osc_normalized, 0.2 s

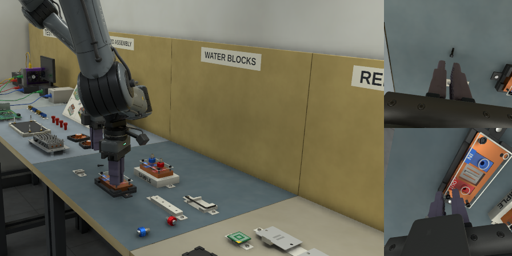R 268 -40 49, 0 0 -100, 79 62 0, 16. L 327 215 73, 0 0 -100, -4 -100 0, 12. Base. Camera -278 -1084 505, 59 76 -25, 79 -61 3

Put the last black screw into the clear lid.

[0.000, 0.000, 0.000, 0.000, 0.009, 0.699, 0.66, 0.000, 0.000, 0.000, 0.000, 0.000, 0.000, 0.74, 0.000, 0.000, 0.000]
